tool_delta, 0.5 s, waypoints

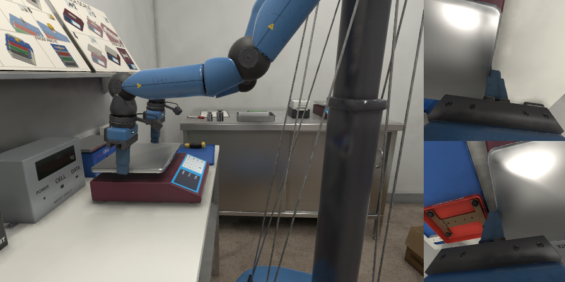R -224 251 984, -10 99 0, -8 0 -100, 0. L -248 251 678, -11 99 1, -7 0 -100, 0. Base. Camera 363, 0 25 97, 100 1 0

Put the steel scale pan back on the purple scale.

R500492492496500499501 L501506491504500501500 B500500500
